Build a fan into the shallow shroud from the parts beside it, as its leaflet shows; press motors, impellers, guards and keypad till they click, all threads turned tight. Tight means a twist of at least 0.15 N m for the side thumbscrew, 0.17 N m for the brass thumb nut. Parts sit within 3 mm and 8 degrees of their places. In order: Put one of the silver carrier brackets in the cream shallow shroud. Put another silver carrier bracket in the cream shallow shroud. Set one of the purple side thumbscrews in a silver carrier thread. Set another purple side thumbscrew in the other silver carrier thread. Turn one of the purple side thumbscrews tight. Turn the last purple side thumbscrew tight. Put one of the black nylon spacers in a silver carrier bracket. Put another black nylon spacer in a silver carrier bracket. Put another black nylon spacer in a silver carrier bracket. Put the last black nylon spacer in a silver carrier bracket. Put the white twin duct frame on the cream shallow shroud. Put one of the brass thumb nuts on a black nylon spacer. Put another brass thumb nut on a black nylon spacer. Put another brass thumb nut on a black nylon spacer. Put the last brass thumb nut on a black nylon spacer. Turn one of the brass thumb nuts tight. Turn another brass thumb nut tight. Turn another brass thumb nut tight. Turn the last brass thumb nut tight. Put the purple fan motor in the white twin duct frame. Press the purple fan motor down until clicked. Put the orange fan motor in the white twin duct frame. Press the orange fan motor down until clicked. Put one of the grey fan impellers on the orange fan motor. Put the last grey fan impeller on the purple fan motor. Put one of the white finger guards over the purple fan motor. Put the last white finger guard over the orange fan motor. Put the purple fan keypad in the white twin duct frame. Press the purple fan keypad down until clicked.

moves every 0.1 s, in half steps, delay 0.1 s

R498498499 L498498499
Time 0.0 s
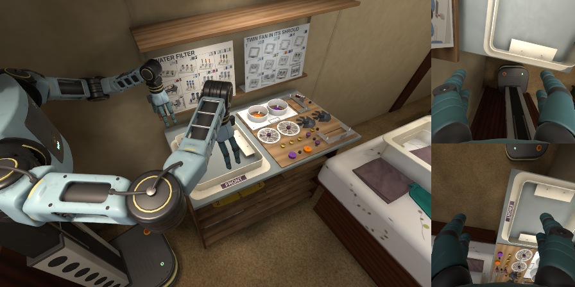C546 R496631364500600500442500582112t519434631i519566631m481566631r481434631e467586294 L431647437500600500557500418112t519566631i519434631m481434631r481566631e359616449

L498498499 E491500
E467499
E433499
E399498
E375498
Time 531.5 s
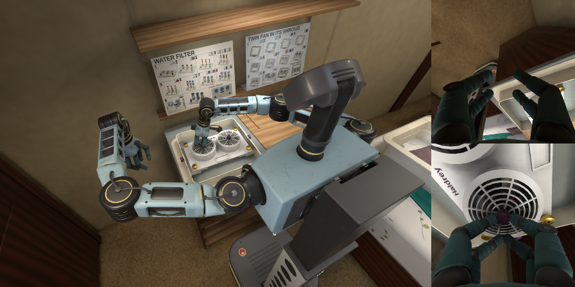C546 R468684425475597499502500400016t518485630i519516630m481506628r481495627e559630419 L413667384517598499508500600032t519524631i519476631m481476631r481524631e434619315

hold
hold
hold
hold
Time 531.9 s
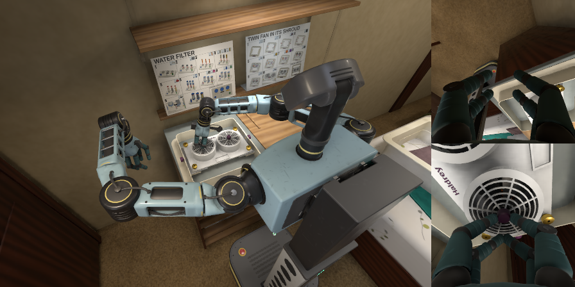C546 R468684425474596499502499400016t518485631i519517631m481506628r481495627e560630419 L413667384517598499508500600032t519524631i519476631m481476631r481524631e434619314

R505498497
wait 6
Rm500489494r500510494
Rt500514494m500490494
R504496499500502500500t500507498i500489496m500496498r500504498
R504494499500504500500t500499500i500501500m500502500r500498500
Rt500498500i500502500m500504500r500496500
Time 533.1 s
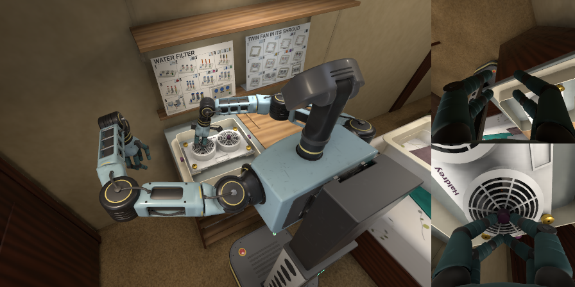C546 R468684425474596499502499400016t518485631i519517631m481506627r481495627e560630419 L413667384517598499508500600032t519524631i519476631m481476631r481524631e434619314

R502496499500500500500t500496500i500504500m500506501r500494501
Rt500495500i500505500m500510502r500490502
R502498499500500500500t500498500i500501500r500492503
R506488500t500494500i500505500m500513502r500487503
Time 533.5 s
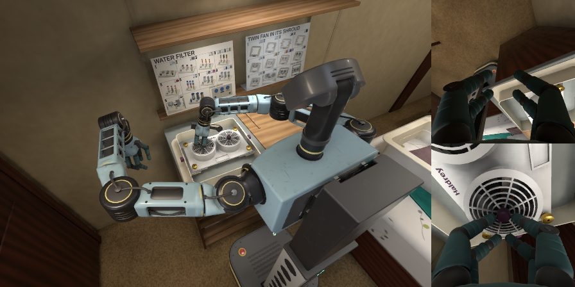C546 R468683425474596499501499400025t518480631i519521631m481512628r481488628e560629419 L413667384517599499508500600032t519524631i519476631m481476631r481524631e434619314

R512470502500500500500i500503500m500510502r500489502
R537462509500502500500
R573466520502510501500m500504501
R612480532502518499500m500501500
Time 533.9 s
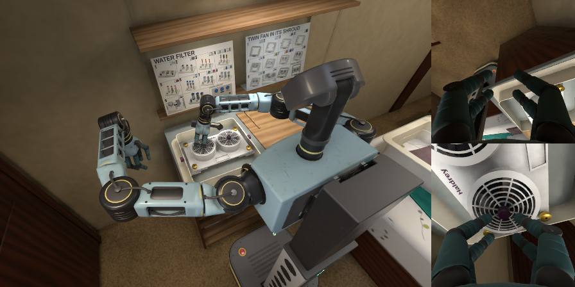C546 R470680425474596499501499400034t518475631i519525631m481524631r481476631e561628421 L413667384517598499508500600032t519524631i519476631m481476631r481524631e434619315

R638488542502524499500m500501500
R653496547502528499500
R657500546502530499500
R657502546502532499500
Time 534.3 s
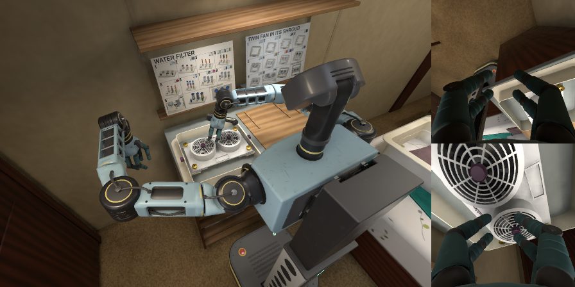C546 R490677432474596505488502401034t518475631i519525631m481525631r481475631e581625434 L413667384517598499508500600032t519524631i519476631m481476631r481524631e434619315

R657504546502532499500
R659506546502530499500
R659508546502530499500
R659508546502530501500
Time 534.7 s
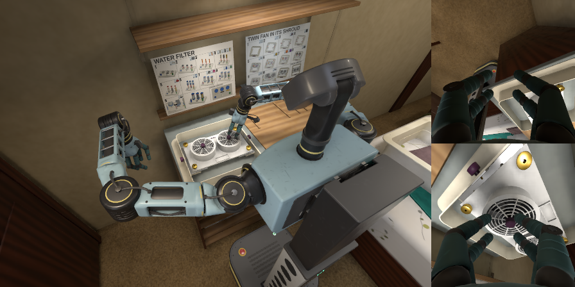C546 R516677441474596511470503405034t518475631i519525631m481526631r481475631e607625439 L413667384517598499508500600032t519524631i519476631m481476631r481524631e434619315

R657508546504530501500
R657510548504530501500
R657510546504530501500e635500441
R659512548504530501500
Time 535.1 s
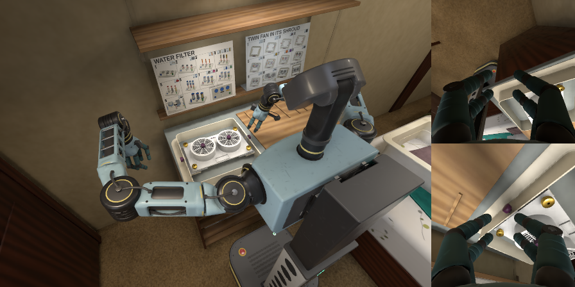C546 R542679449475595518455505411034t518475631i519525631m481526631r481475631e632627435 L413667384517598499508500600032t519524631i519476631m481476631r481524631e434619315

R659512546503530503500
R657512546503530503500
R657512546503528503500
R657512548505528504500
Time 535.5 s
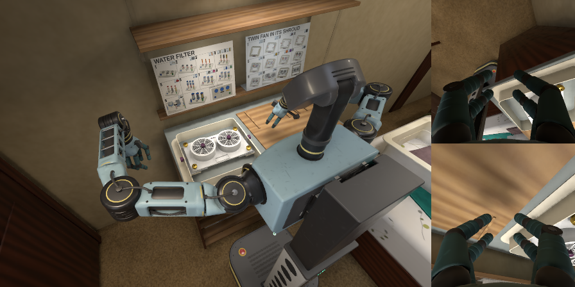C546 R568681458476594524440505420034t518475631i519525631m481526631r481475631e654627422 L413667384517598499508500600032t519524631i519476631m481476631r481524631e434619315

R657512548505528504500
R657512548505528504500
R656514545505526504500
R657514546505526506500
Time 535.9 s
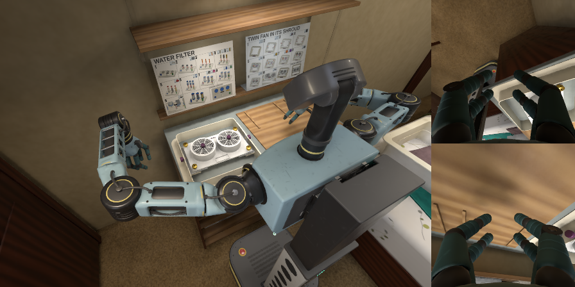C546 R594683466478593530428505431034t518475631i519525631m481526631r481475631e668628405 L413667384517598499508500600032t519524631i519476631m481476631r481524631e434619315

R656514545505524506500e528502429
R655512547505524506500e519506443 Le499502502
R655514547505524506500
R653514547505522506500
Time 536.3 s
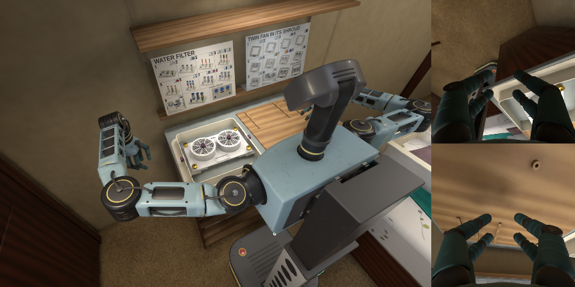C546 R620685475479591535419503442034t518475631i519525631m481526631r481475631e674628392 L413667384517599499508500600032t519524631i519476631m481476631r481524631e434620315

R654518545505522506500
R654518545505520504500
R653518547505518504500
R645518544505516504500e493508523
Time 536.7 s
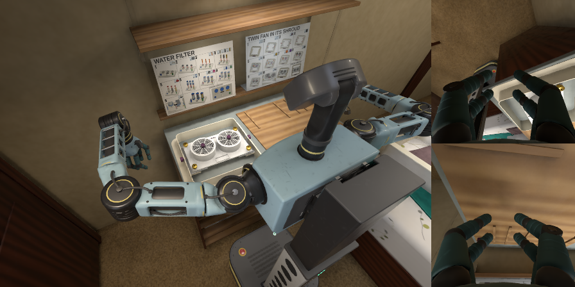C546 R646688483480590539412501453034t518475631i519525631m481526631r481475631e675629388 L413667384517599499508500600032t519524631i519476631m481476631r481524631e434619315

R636516541503512503500e488510534
R615516535504510501500
R596512529
R565508520
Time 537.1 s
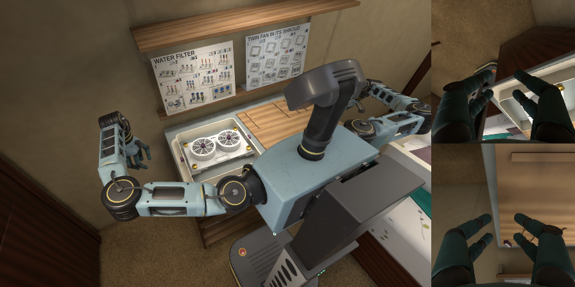C546 R669691491480588543409499459034t518475631i519525631m481526631r481475631e673630392 L413667384517599499508500600032t519524631i519476631m481476631r481524631e434619315

hold
R509500505
hold
hold
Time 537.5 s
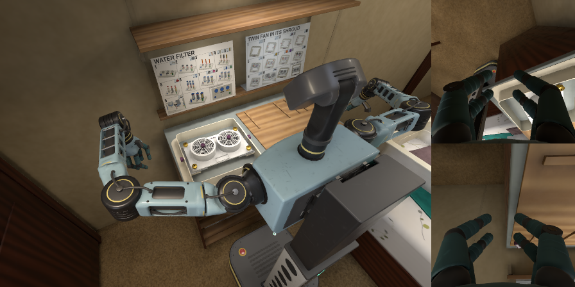C546 R678692494481588543408500461034t518475631i519525631m481526631r481475631e672630396 L413667384517599499508500600032t519524631i519476631m481476631r481524631e434619315

hold
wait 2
R497498497
hold
hold
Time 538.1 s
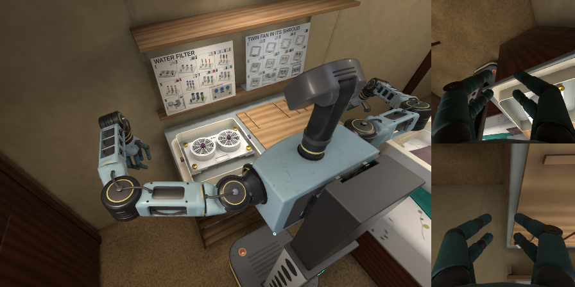C546 R677692494481588544408500461034t518475631i519525631m481526631r481475631e672630396 L413667384517599499508500600032t519524631i519476631m481476631r481524631e434619315

hold
B500499501
B498493510
R501500498 B495482525
B492469542
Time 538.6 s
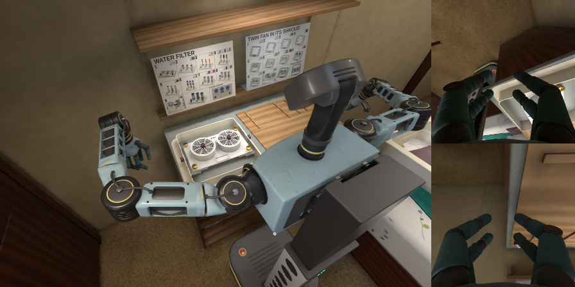C546 R676692495481588543408500460034t518475631i519525631m481526631r481475631e672630397 L413667383517598499508500600032t519524631i519476631m481476631r481524631e435619314

B489458556
B488450566
B487446572
B488446572
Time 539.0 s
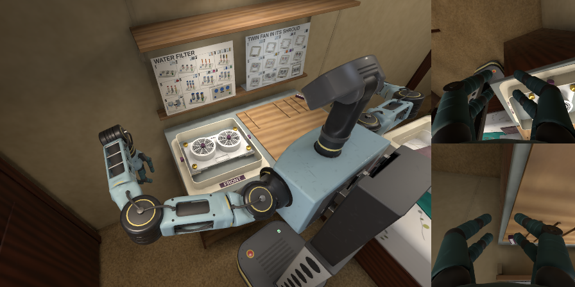C546 R667692513475588540415500447034t518475631i519525631m481526631r481475631e677630416 L423667364517599501493500600032t519524631i519476631m481476631r481524631e454619299

B488450569
B490456561
B491464549
B494475533
